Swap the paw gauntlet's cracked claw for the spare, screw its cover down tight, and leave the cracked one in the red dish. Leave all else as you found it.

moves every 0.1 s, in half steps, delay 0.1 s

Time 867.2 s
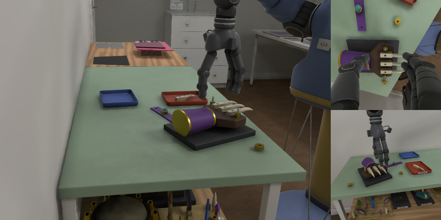C520 R541572497500600500588500548083t500444685i515549685m485550685e533456603

Rt500511497i500490497m500489497
Rt500514497i500491497m500490497
Rt500514495i500491496m500491496
Rt500514494i500492496m500492496
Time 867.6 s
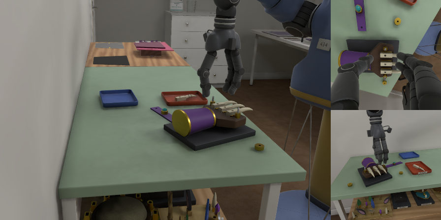C520 R541572497500600500588500548055t500458682i515536682m485536682e533456603

Ri500494497
R498496501t500493492i500509490m500509490
R489492505t500494488i500505481m500505481
R477488512t500496483
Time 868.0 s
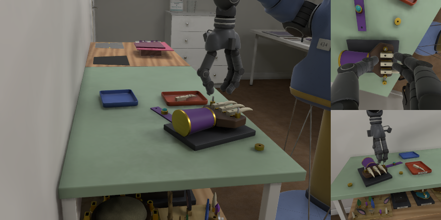C520 R540571497500600500588500548045t500465674i515532674m485532674e533455603

R457490522t500504486i500498489m500502492e496496523
R437492530t500505497i500502502m500502502
R422496536501498502500t500494506i500501502m500502502
R414498539t500495502i500499499m500497497
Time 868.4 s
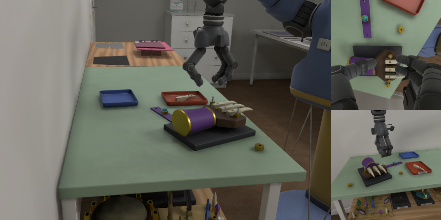C520 R529570503501600500588500548045t500467661i515534662m485536663e532455610

R411496541500498500500t500500496
R415500541t500507495i500497499m500497499e491510532
R419512539501498502500t500501496i500499499m500499499e490512523
R429530533t500503498i500496498m500496498e484524515
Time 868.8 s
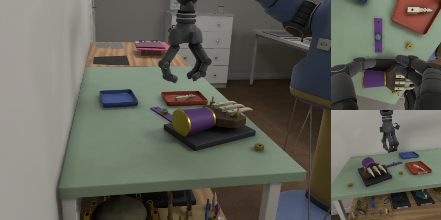C520 R510571512501600500587499549043t500466660i515532661m485532661e530457617

R453558521501498502500t500510495i500490495m500490495e477538507
R477576512t500516494i500486495m500486495e476544499
R493572503t500498501i500503502m500503502
R502558499499498503500t500492503i500508503
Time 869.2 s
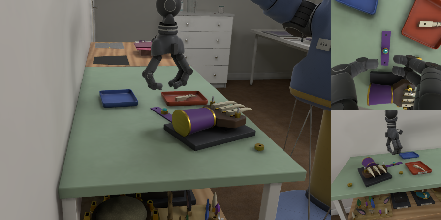C520 R500584516501600500587499550023t500477655i515522656m485522656e525465617

R506538500
R504522500i500505501
R504508498
R502502499m500501500
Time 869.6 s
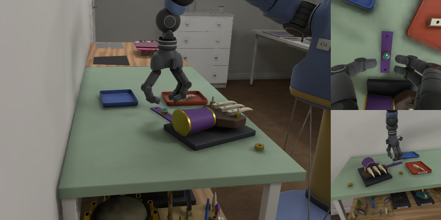C520 R501592516500600500586500551042t500467659i515531660m485531660e524468617

hold
hold
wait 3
R502510504
R501524508
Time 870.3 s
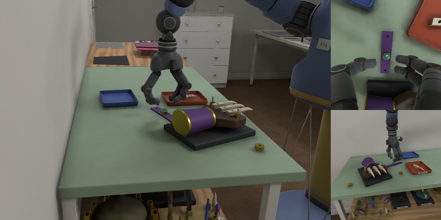C520 R500592516500600500586500551043t500466659i515532660m485532660e523469617

R501536508
R502538504
R503532501
R502520499
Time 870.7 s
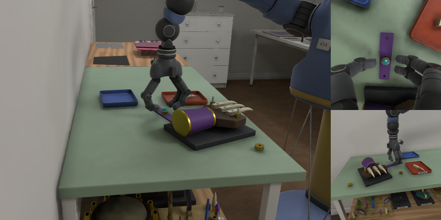C520 R500600517500600500586500551043t500466659i515532660m485532660e521474617

R504506498
R504500500
hold
hold
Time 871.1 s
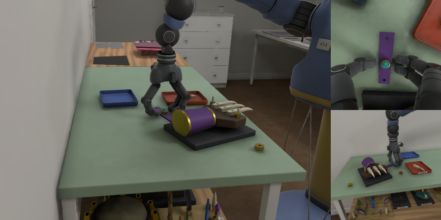C520 R500602517500600500586500551043t500466659i515532660m485532660e521475617

Rt500505500i500496500m500496500
Rt500506500i500495500m500495500
Rm500495500
Rt500504500i500495500m500495500
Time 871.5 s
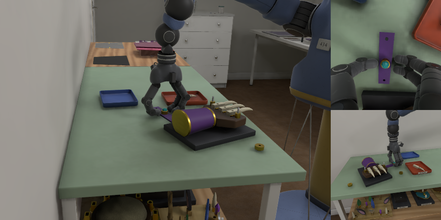C520 R500602517500600500586500551034t500472659i515528660m485528660e521475617

Ri500495500m500495500
Rt500502500i500495500m500495500
Rt500503500i500495500m500495500
Rt500503500i500495500m500495500
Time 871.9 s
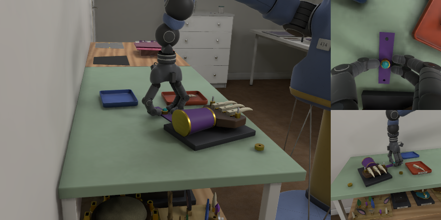C520 R500602517500600500586500551026t500474659i515522660m485522660e521475617

Rt500500499i500495500m500498500
R502498499t500501498i500499499m500499499
Rt500503497i500498498m500498498
Rt500506497i500497498m500497498
hold
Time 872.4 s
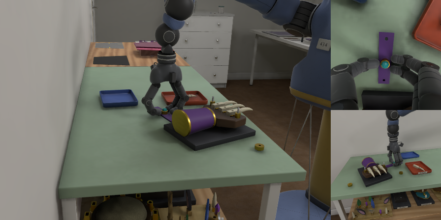C520 R500602517500600500586500551026t500474658i515521660m485521660e521475617

Rt500506498i500495498m500495498
hold
hold
R502482499e505490496
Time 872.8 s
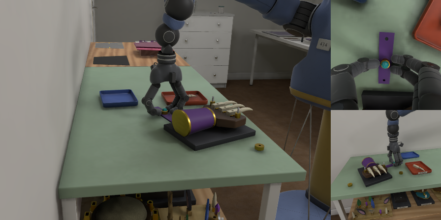C520 R500602517500600500586500551025t500474659i515521660m485521660e521475617

R502462499
R504434498
R504416500
R507400497
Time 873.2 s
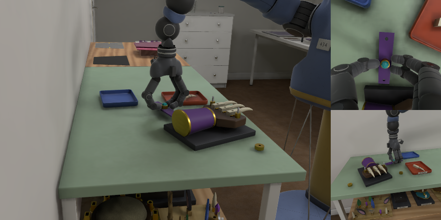C520 R500593517500600500586500551025t500474659i515521660m485521660e524468619

R517398493e527450498
R544418480e525454488
R573444466e521468477
R593474458
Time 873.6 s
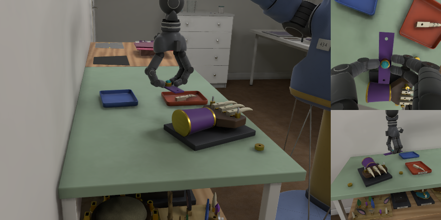C520 R506574515500600499586501551025t500474659i515521660m485521660e529458618

R601490457
R601496457
R603498456e510496455
R601498457e511496452
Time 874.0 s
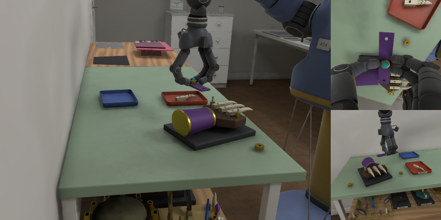C520 R527573505499600500586501551025t500474659i515521660m485521660e532456610

R597496456e510498451
R585498464e508502456
R572498469e508502462
R552498479
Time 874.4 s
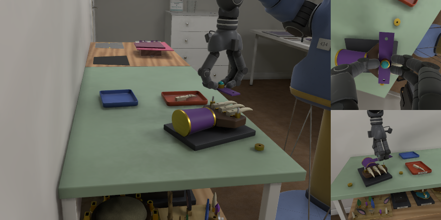C520 R546573497499600500586500551025t500474659i515521660m485521660e535454600

R533498486
R517498493
hold
R504498498
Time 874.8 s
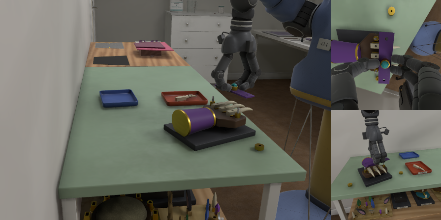C520 R552572494500600500586500551025t500474659i515521660m485521660e535454598

hold
hold
Rt500507497m500496499
hold
hold
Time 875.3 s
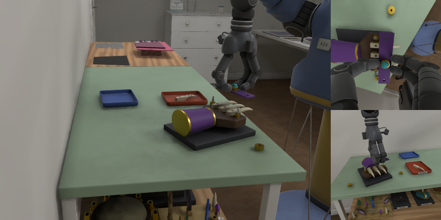C520 R552573494500600500586500551025t500474659i515521660m485521660e535454598

R493504492
R481510484
R474518478
R475520480
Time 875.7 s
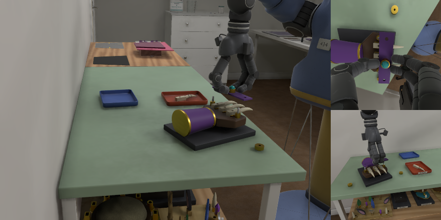C520 R548575491500600500586500551025t500474659i515521660m485522660e534457595

R481518486
R493514494
R501508497
hold
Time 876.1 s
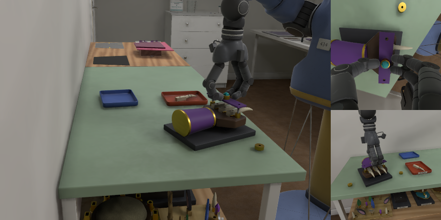C520 R546579490500600500586500551025t500474659i515521660m485522660e533459594

hold
hold
R502500499
R502504499
R503506501
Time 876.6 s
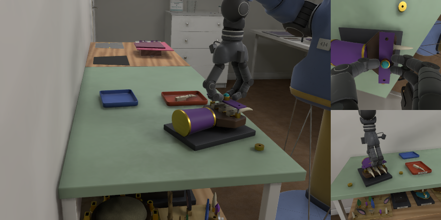C520 R546579489500600500586500551025t500474659i515521660m485522660e533460593

R503506501
R502508499
R502508499
R504508498
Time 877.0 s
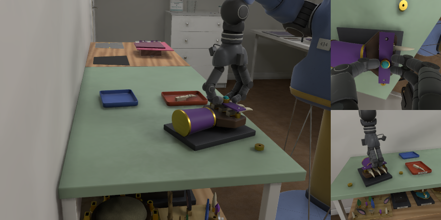C520 R546582490500600500586500551025t500474659i515521660m485522660e533461593

R504508498
R503508501
R503506501
R502508499e500504496
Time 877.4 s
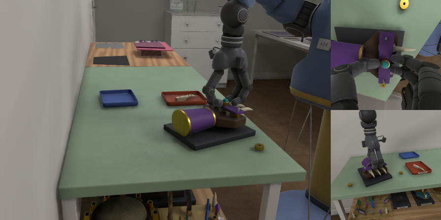C520 R546584490500600500586500551025t500474659i515521660m485522660e532462593

R504508498
R504498498
hold
R502498499
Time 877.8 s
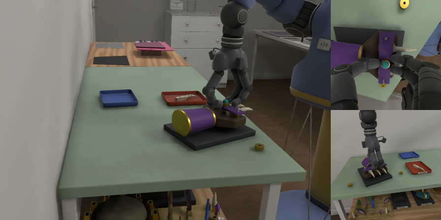C520 R546584489500600500586500551025t500474659i515522660m485522660e532462592

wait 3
Rt500505498m500497500
R503496501t500502499i500498499m500499500
Rt500499500i500501500m500501500
R504496498t500498500i500503500m500503500
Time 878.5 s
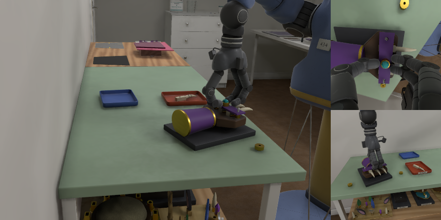C520 R546584490500600500586500551025t500474659i515522660m485522661e532461593

Rt500496500i500504500m500504500
Rt500494500i500507500m500507500
Rt500496500i500506500
Rt500498500
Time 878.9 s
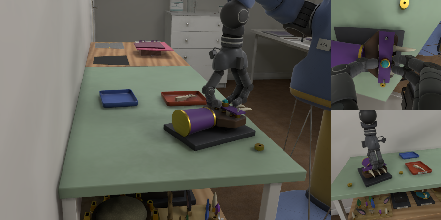C520 R546584489500600500586500551036t500469659i515528660m485528661e533461593

hold
R502496499
R502484499
R503468501
R503450501
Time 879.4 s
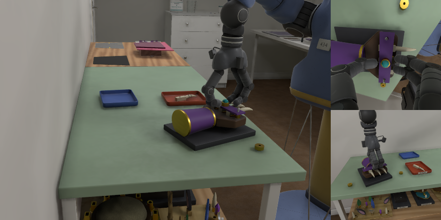C520 R546582489500600500586500551039t500468659i515529660m485529661e533460593

R502440499
R504448498
R504464498
R502482499
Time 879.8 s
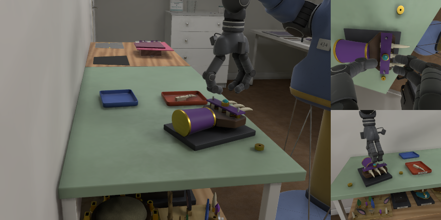C520 R546571490500600499586500551039t500468659i515530660m485529661e536455595

hold
hold
hold
Rm500501500
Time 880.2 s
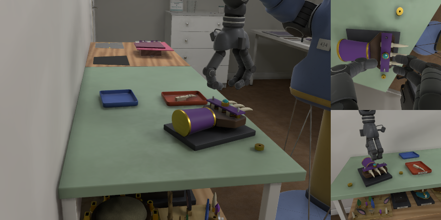C520 R546570490500600500586500551039t500468659i515530660m485529661e536455595

Rt500494507i500507507m500508507
Rt500477517i500526517m500526517
Rt500453519i500547518m500547518
Rt500453512i500552510m500552510
Rt500463502i500536502m500536502
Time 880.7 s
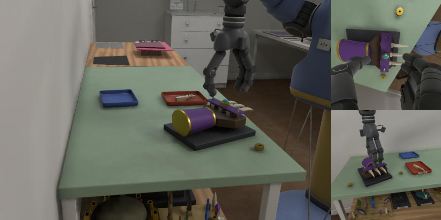C520 R546570490500600500586500551123t500427679i515572680m485573680e536455595

Rt500481497i500518498m500518498
Rt500491498
hold
Rt500504500i500496500m500498499
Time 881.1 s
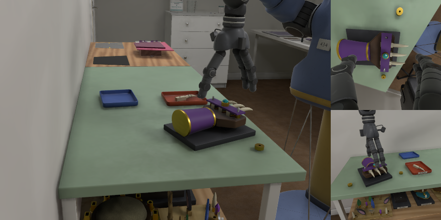C520 R546570490500600500586500551152t500408677i515590678m485590678e536455595

Rt500507501i500488503m500490502
Rt500529508i500472507m500472507
Rt500535508i500472506m500472506
Rt500532506i500472504m500472504
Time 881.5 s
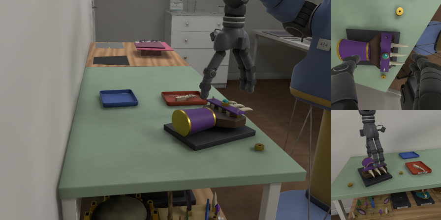C520 R546570490500600500586500551114t500432683i515568684m485569683e536455595

Rt500520502i500471501m500471502
Rt500512499i500476499m500475499
Rt500511498i500480498m500479498
Rt500511497i500487497m500487497
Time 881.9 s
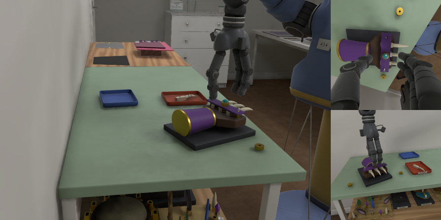C520 R546570490500600500586500551062t500454684i515538684m485538684e536455595

Rt500514495i500490496m500489496
Rt500514495i500492496m500491496
Rt500513494i500493496m500493496
Ri500496498
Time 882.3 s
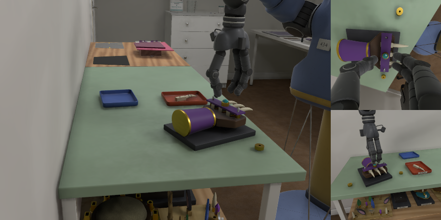C520 R546570490500600500586500551034t500470679i515526679m485526679e536455595

R503498501
R499498513500498500500
R494496528500490500500
R489496548500468500500
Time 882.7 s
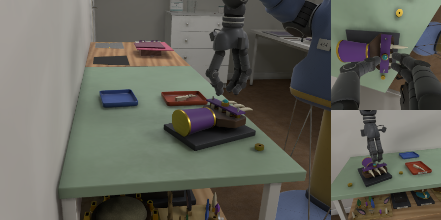C520 R545570493500600500584500553028t500474676i515524678m485525678e535454599

R485498564500446500500
R483498574500434500500e497482566
R481496577500430500500e500478569
R482496578502428499500e500482569
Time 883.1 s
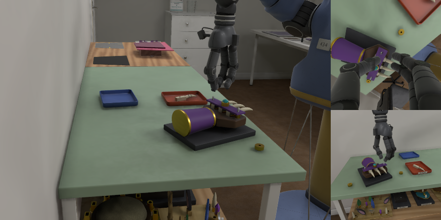C520 R541570508500600499553501585028t500474676i515524678m485525678e535450613

R482500578502428499500e500488569
R481510577500428500500e499494567
R483522570500430500500
R488544550502428499500
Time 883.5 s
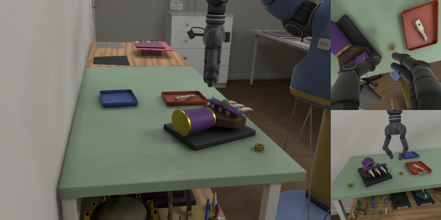C520 R536573524500600499502501600028t500474676i515524678m485525678e534448628

R494564528503432501500
R500568511500452500500
R503558501500476500500e484528487
R503542501500490500500e490520485
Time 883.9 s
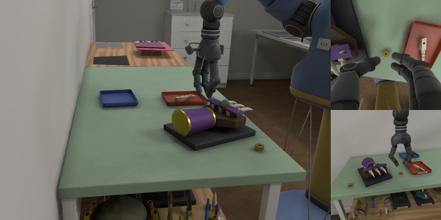C520 R535586528501600500467500594028t500474676i515524678m485525678e531454627

R504526500
R504512500
hold
hold
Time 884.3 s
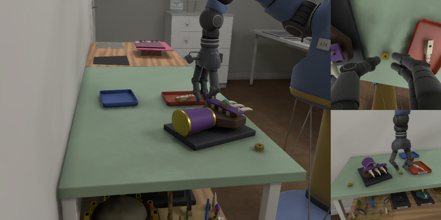C520 R536591528500600500465500594028t500474676i515524678m485525678e530455626

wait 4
R503506497
R502518495
R502526495
R503528497
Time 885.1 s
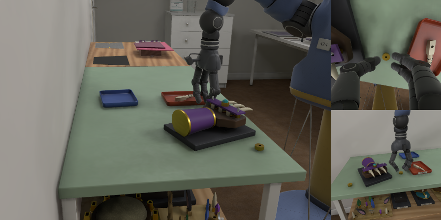C520 R536593527501600500465500594028t500474676i515524678m485525678e529457624

R504522498
R504514498
hold
hold
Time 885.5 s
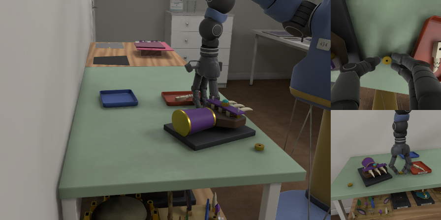C520 R536598527501600500465500594028t500475676i515524678m485525678e528460623

Rt500503500i500496500m500496500
Rt500504500i500495500m500495500
Ri500495500
Rt500504500i500495500m500495500
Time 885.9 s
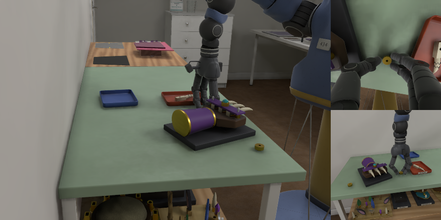C520 R536598527500600500465500594021t500478676i515521678m485521678e528460623

Rt500504500i500495500m500495500
Rt500504500i500495500m500495500
Rt500499500i500499500m500499500
Rt500503499i500497499m500498499
Rt500507497i500495498m500495498
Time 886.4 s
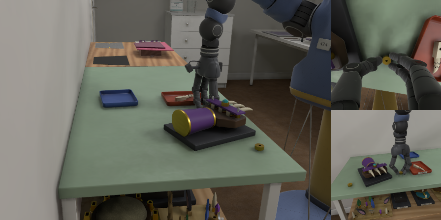C520 R536598527500600500465500594017t500479677i515518679m485518678e528460623

Rt500509496i500494497m500494497
hold
Rt500508498i500493498m500493498
Rt500508498
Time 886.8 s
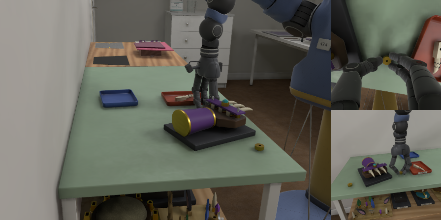C520 R536598527500600500465500594014t500481676i515517678m485517678e528460623

hold
hold
R502482499501494502500
R502462499500484500500
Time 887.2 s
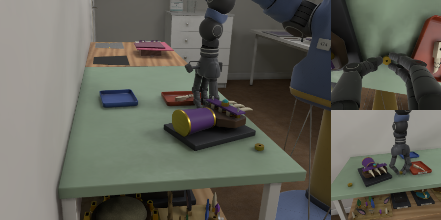C520 R535597527500600500464500593014t500481676i515517678m485517678e528459623

R504436498500466500500e522460517
R504416498500446500500e535444516
R504402494500432500500e542436513
R504398483500424500500e545438504
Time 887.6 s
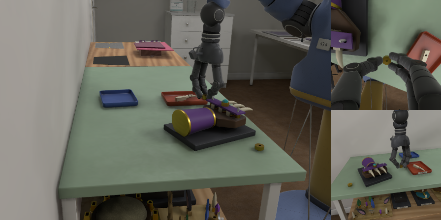C520 R536581527500600500433500574014t500481676i515517678m485517678e535447627

R508422451502424499500e540450466
R513450421502424499500e534466430
R515476414502432499500e525480419
R513490426500446500500e517490430
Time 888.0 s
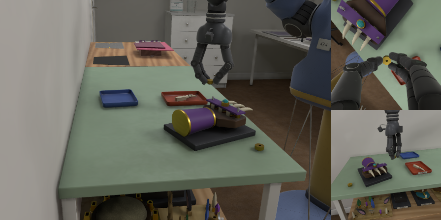C520 R538569513500600501404500529014t500481676i515517678m485517678e543439615

R511498448498462501500e512496450
R509498468498474501500
R505496485
hold
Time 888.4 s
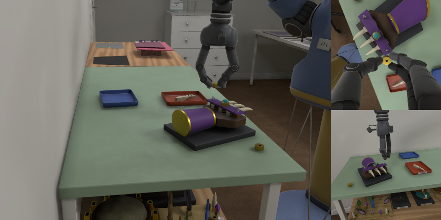C520 R539569505500600500400500508014t500481676i515517678m485517678e546437607

hold
R502498499500500500500
hold
R504498498
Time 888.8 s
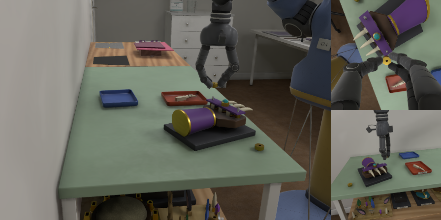C520 R539569505500600500400500508014t500481676i515517678m485517678e546437607

hold
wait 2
R501504493
R501512487
R502518484
